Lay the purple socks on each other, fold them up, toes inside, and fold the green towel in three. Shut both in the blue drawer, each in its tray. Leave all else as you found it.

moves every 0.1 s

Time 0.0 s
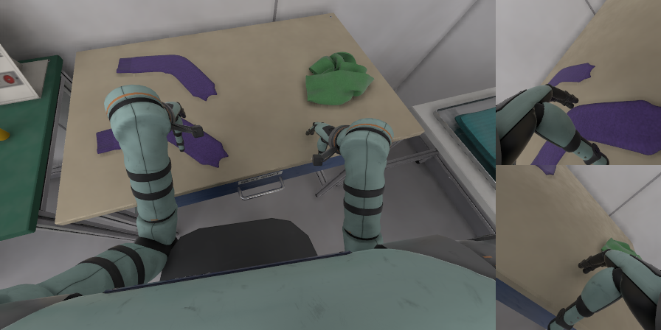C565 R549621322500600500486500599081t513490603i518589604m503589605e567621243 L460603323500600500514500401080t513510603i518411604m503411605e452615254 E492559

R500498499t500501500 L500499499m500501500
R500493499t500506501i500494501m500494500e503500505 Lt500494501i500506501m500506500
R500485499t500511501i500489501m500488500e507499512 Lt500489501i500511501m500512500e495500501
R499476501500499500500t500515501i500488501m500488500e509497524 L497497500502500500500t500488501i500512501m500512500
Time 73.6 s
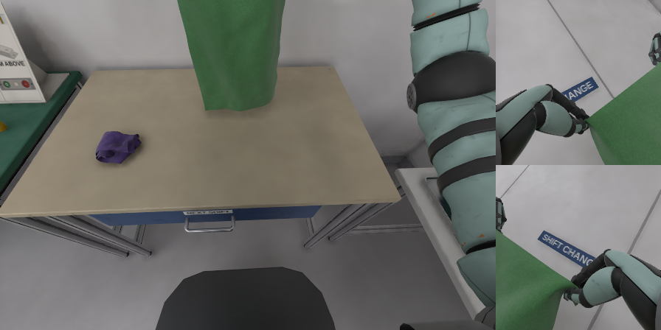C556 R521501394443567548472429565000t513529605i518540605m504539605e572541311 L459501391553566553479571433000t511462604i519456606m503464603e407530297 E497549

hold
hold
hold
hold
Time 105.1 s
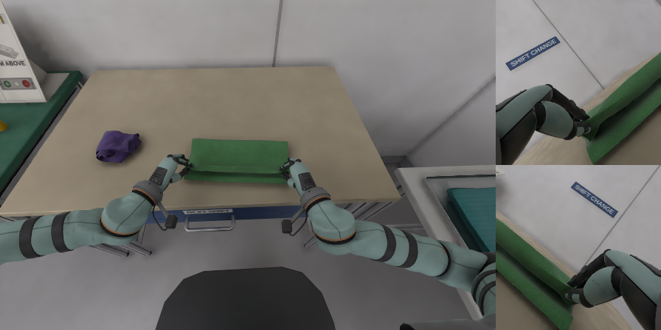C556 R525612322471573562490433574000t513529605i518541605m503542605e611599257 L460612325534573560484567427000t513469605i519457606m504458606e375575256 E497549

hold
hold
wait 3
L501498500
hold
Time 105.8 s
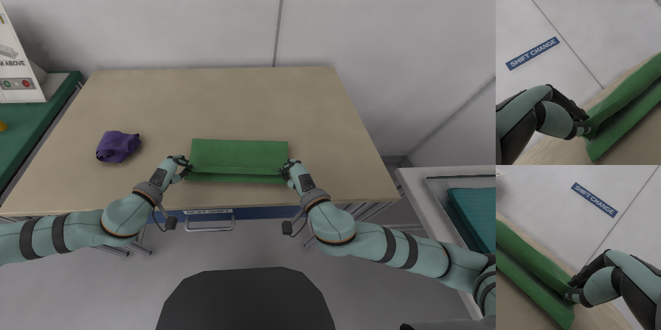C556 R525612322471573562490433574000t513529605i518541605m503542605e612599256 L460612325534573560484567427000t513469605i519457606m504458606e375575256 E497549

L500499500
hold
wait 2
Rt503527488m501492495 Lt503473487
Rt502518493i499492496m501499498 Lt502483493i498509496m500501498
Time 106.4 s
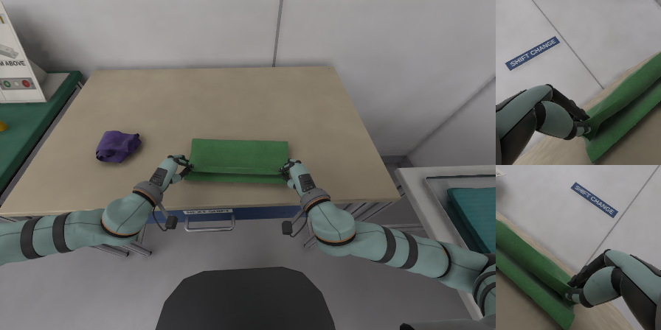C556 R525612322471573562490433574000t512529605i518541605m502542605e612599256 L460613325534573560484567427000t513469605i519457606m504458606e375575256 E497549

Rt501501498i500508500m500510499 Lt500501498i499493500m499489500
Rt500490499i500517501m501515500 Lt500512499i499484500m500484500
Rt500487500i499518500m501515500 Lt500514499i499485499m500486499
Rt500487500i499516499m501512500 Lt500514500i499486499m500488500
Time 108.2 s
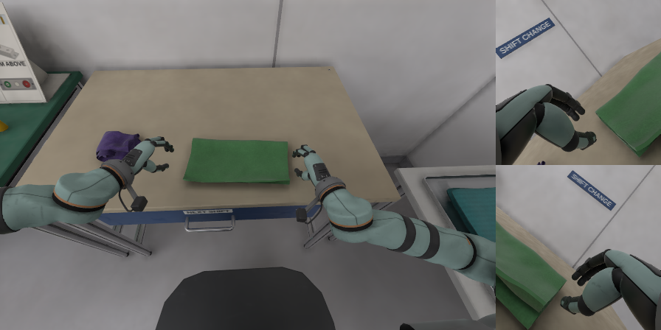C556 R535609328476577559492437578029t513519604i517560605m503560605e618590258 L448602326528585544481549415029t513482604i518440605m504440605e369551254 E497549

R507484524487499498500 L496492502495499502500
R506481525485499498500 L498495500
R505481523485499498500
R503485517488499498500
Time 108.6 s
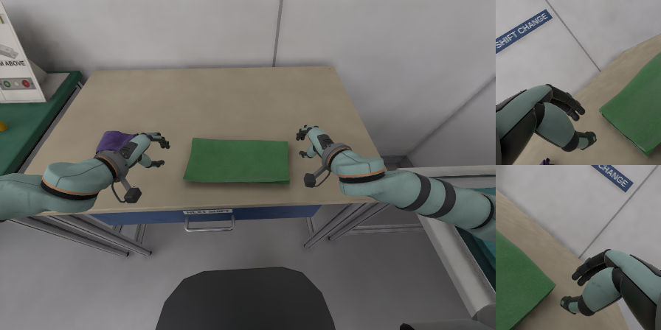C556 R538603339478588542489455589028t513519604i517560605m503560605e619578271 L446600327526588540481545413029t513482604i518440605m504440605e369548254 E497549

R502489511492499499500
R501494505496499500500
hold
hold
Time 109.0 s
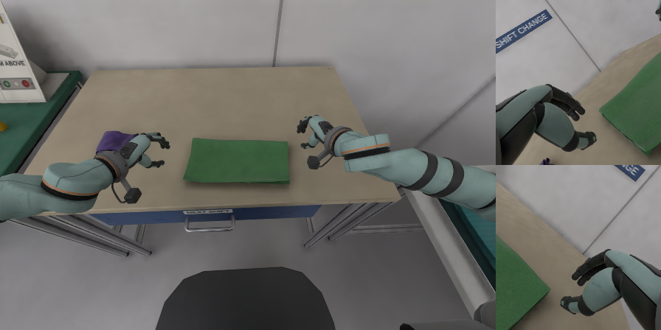C556 R538600342478591534488462592028t513519604i517560605m503560605e619573274 L446600327526588540481545413029t513482604i518440605m504440605e369548254 E497549

L496498501498502502500t500504500i500496500m500495500
L491497504495503504500t500509500i500491500m500490500
L486495507491504506500t500510500i500490500m500490500
L482494509488505508500i500493500
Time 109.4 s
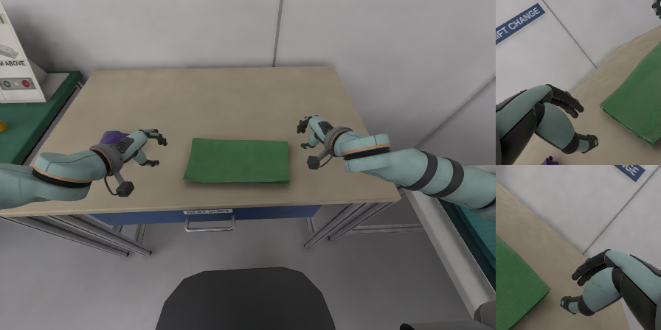C556 R538600342478591534488462592028t513519604i517560605m503560605e619574274 L443600328523592532475537410043t513488604i518432605m504432605e369542254 E497549

L479493510486505510500
L478492510486506510500
L478492511486506510500
L478493511486506510500
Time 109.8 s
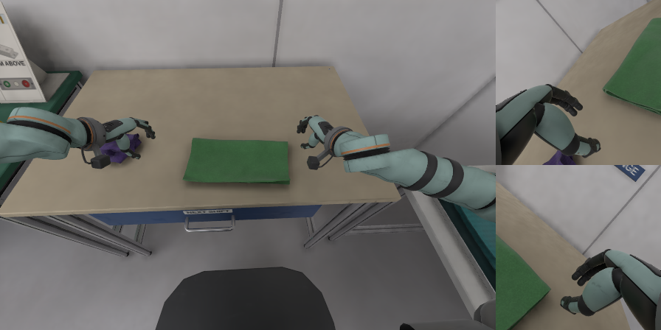C556 R538601342478591535488462592028t513519604i517560605m503560605e619574274 L432598333511599511464514408050t513492604i518429605m504430605e371531257 E497549

L479494510485506510500
L479494510485506510500
L480494510486506510500
L480494509488507509500
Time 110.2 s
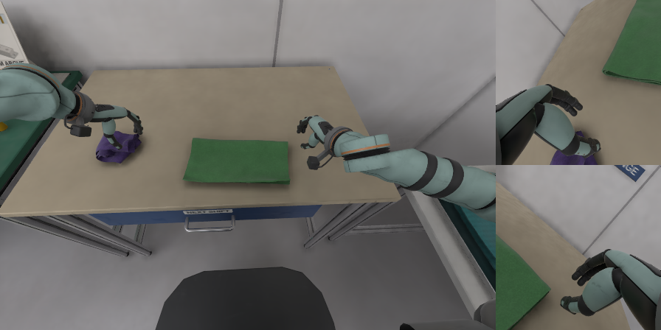C556 R538601342478591535488462592028t513519604i517560605m503560605e619574274 L422596337496599488455488411050t513492604i518429605m504430605e375527263 E497549

L479497507492509505500
L479500506497511500500e502501504
L478503504502512496500e497506497
L477504503506513494500
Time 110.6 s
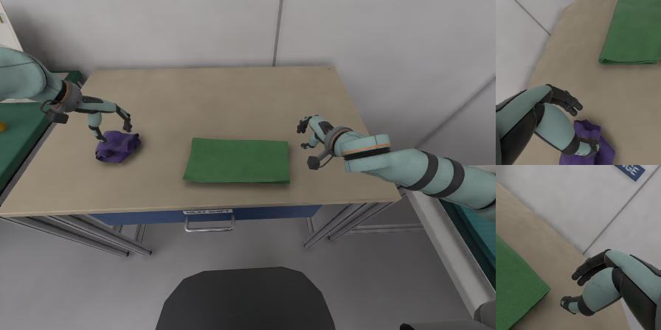C556 R538600341478591534488462592028t513519604i517560605m503560605e619573274 L413596340492598484442482421050t513492604i518429605m504430605e375528264 E497549

L477505503508514492500
L477506504508515492500
L477506503508515492500
L478506503508515492500
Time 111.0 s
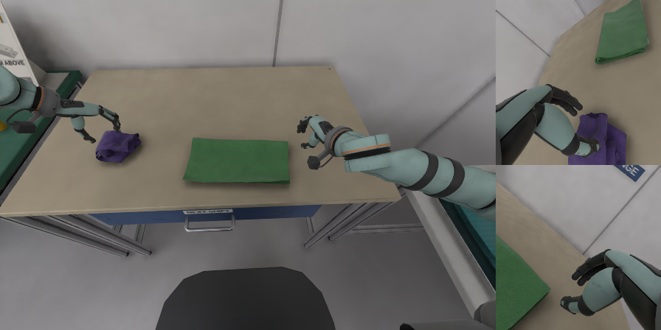C556 R538600342478591535488462592028t513519604i517560605m503560605e619573274 L403599342503600496425499434050t513492604i518429605m504430605e373535261 E497549

L478506504508514492500
L479505504507514492500e501530508
Re500496502 L479505504507515492500e504538510
L479506504507514492500e509541513
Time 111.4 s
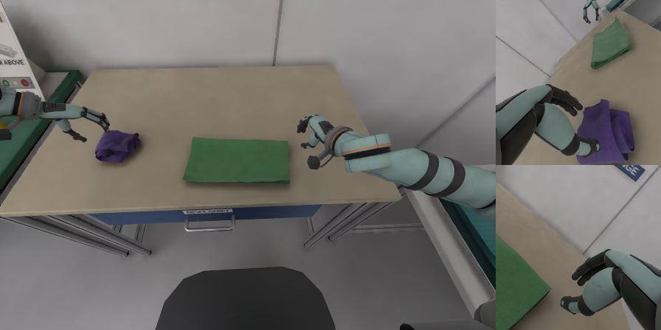C556 R538600341478591534488462592028t513519604i517560605m503560605e619573274 L395601344514599504414514451050t513492604i518429605m504430605e373547264 E497549

R501498499 L484504502505510494500e510534513
L490504500503506497500e509523511
L496502499502503499500e505512507
L500499499
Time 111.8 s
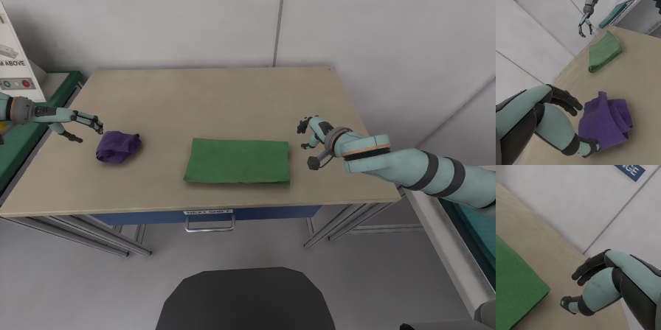C556 R538601342478591534488462592028t513519604i517560605m503560605e620572274 L388604346523597509410525465050t513492604i518429605m504430605e376558267 E497549

hold
hold
hold
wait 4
L502501499
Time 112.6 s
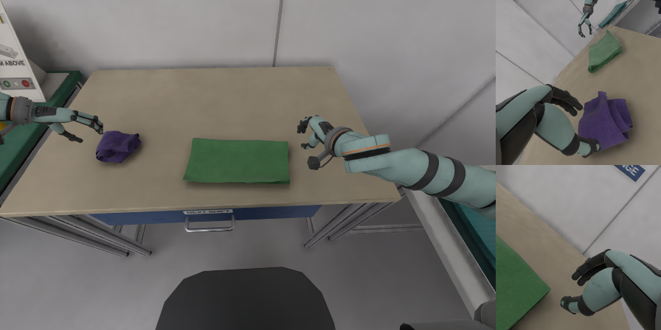C556 R538600342478591535488462592028t513519604i517560605m503560605e619572274 L388604346523597509410524465050t513492604i518429605m504430605e376558267 E497549

L503505499
L503510499e504513504
L503514500e506517504
L503517500e507518505
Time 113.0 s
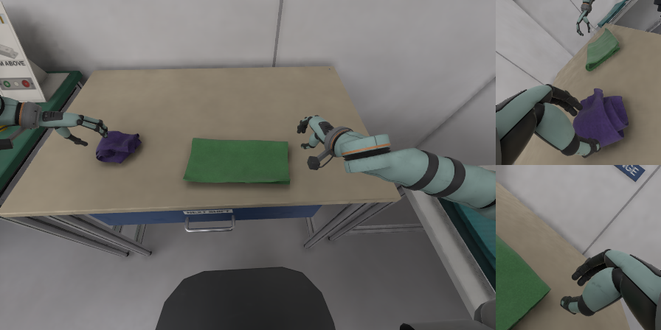C556 R538600342478591535488462592028t513519604i517560605m503560605e619572274 L389609346523597509410525465050t513492604i518429605m504430605e377562268 E497549

L503517500e508518505
L504517500e508517505
L504515500e508515505
L503511499e507512505
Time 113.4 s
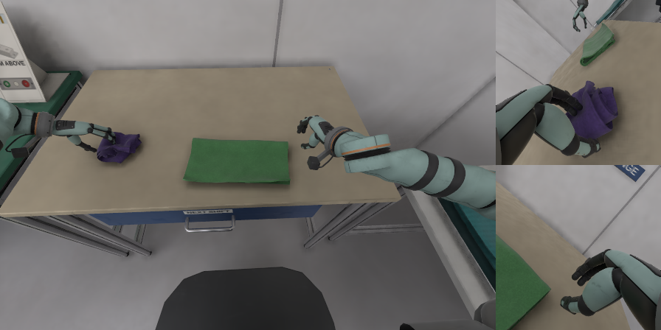C556 R538600342478591534488462592028t513519604i517560605m503560605e619572274 L391617347523597509410525465050t513492604i518429605m504430605e380569269 E497549

L502507499e505508504
L501503499
hold
hold
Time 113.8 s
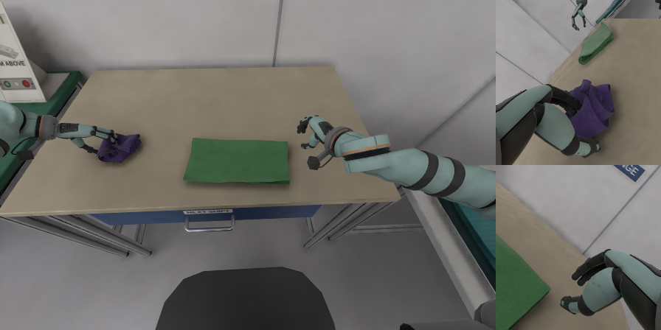C556 R538600342478591535488462592028t513519604i517560605m503560605e619572275 L391618347523597509410525465050t513492604i518429605m504429605e381571270 E497549

L501501499i500501500
Lt500496500i500503500m500502500
Lt500494500i500505500m500505500
Li500505500
Lt500495500i500505500m500505500
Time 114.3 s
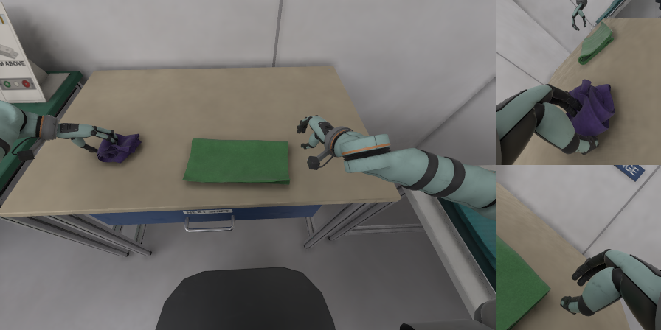C556 R538601342478591535488462592028t513519604i517560605m503560605e619572275 L391618347523597509410525465042t513487604i518432605m504432605e381571270 E497549

Lt500496500i500505500
Lt500496500i500505500m500504500
Lt500496500i500505500m500504500
L500501499i500505500m500504500e504505503
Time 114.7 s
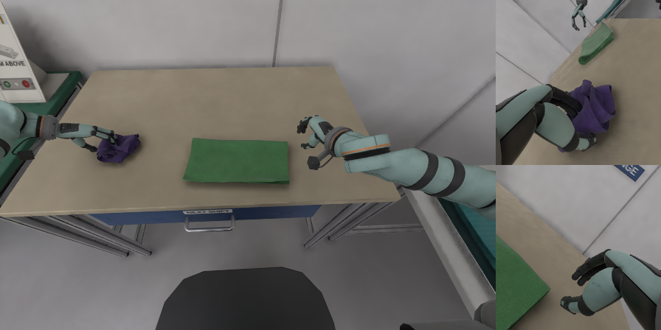C556 R538600342478591535488462592028t513519604i517560605m503560605e619572275 L391618347523597509410525465036t513483604i518434605m504434605e381571270 E497549

L501501499t500497500i500505500m500504500e504507503
L501502499t500497500i500505500m500504500
L501502499t500497500i500505500m500504500
L501502499t500496500i500505500m500504500
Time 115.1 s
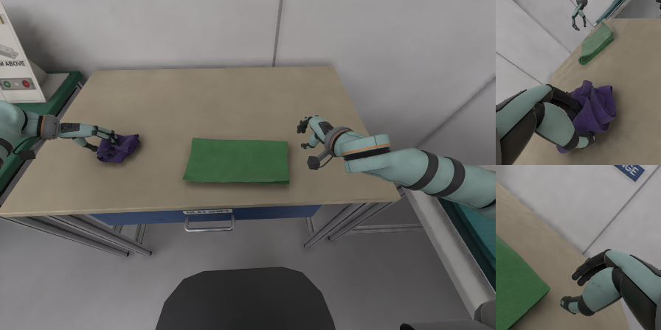C556 R538600342478591535488462592028t513519604i517560605m503560605e619572275 L392618347523597509410525465031t513481604i518437606m504437605e382573270 E497549

Li500506500m500504501
L501502500t500496500m500504501
L501503500t500496500i500501500m500505500
L501503499t500496500m500505500
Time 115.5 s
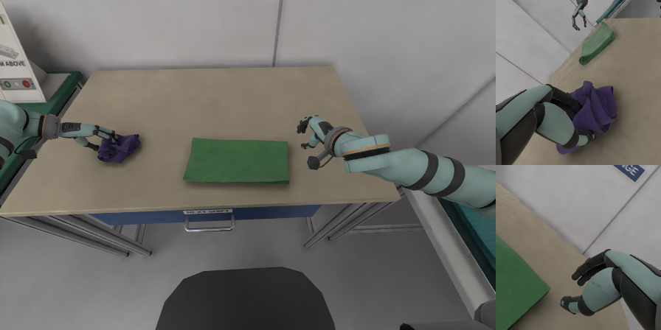C556 R538600342478591535488462592028t513519604i517560605m503560605e619572275 L392618348523597510410525465027t513479605i518438606m504439605e382573270 E497549

L501503499t500495500m500501500
hold
L501504500t499495500
L502504500t499494500
L502503500t500494499m500501500
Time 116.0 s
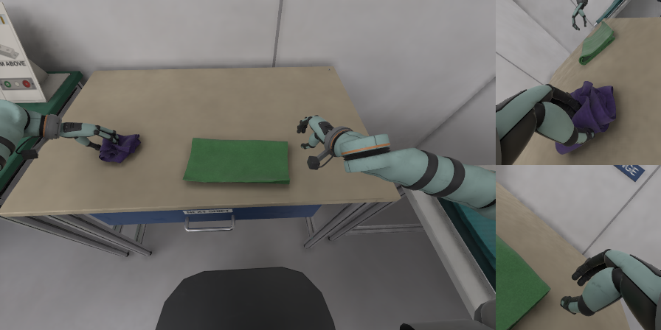C556 R538600342478591535488462592028t513519604i517560605m503560605e619572275 L393618348523597510410525465025t513476605i518438606m504439605e382573270 E497549

L504498500499500501500t500493499
L506491501498500502500
L510477503498500504500t501489497i500507499m500502500
L515463505498500505500t502482493i499513497m500506498
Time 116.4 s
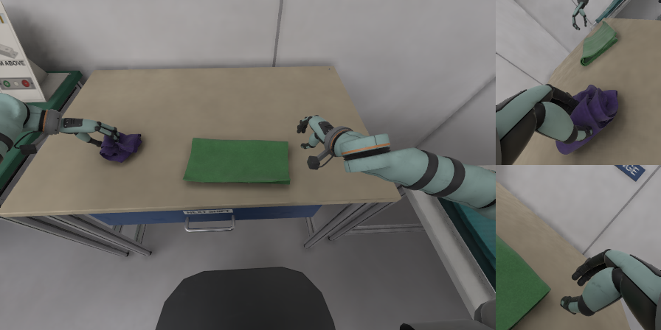C556 R538600342478591534487462592028t513519604i517560605m503560605e620572274 L395614349520598508409522464019t513471605i518439606m504439605e381571269 E497549

L517456505498498506500t503476489i499517495m500509497
L518458504498494505500t502480491
L518465504498490504500
L518472505498486503500i500514496
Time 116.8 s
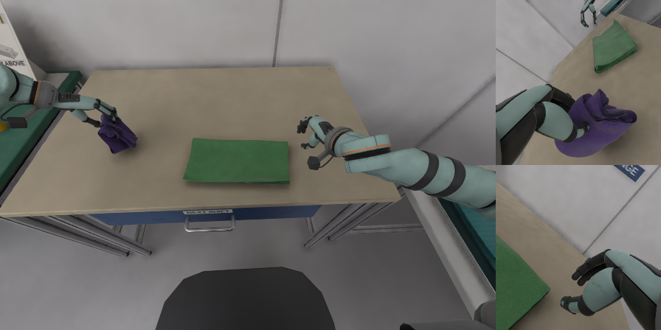C556 R538600342478591535488462592028t513519604i517560605m503560605e619572274 L402597351512599506411513456011t513466603i517442605m503442604e378562269 E497549

L517476506498483502500
L517477506498482502500
L517478505498483502500t503481491
L516480504499484502500
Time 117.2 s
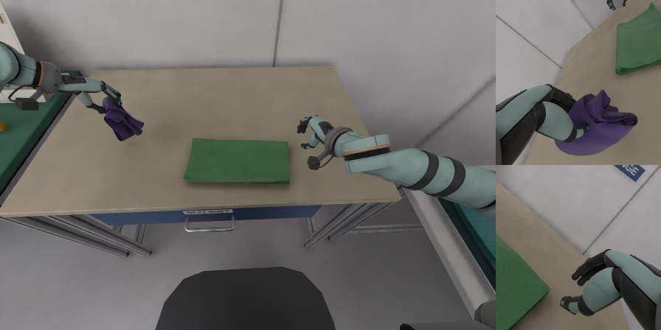C556 R538600342478591535488462592028t513519604i517560605m503560605e619572274 L410588354506600504425508434011t511466603i518443605m503442604e376556268 E497549

L512484503499487502500
L509488502500491501500
Lm500507498
L501497499
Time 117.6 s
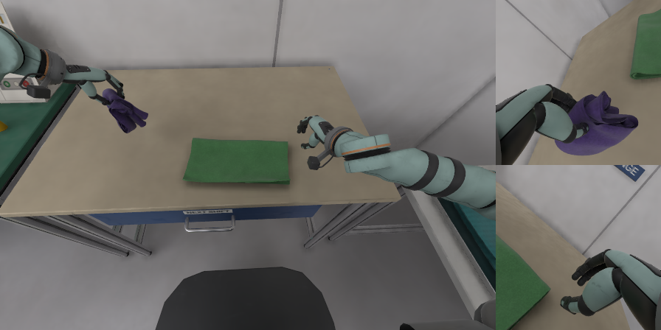C556 R538600342478591535488462592028t513519604i517560605m503560605e619572274 L413583356504600505436506424010t511466603i518443605m503442604e375553268 E497549

hold
L500498499500500500500
hold
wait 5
B495501500
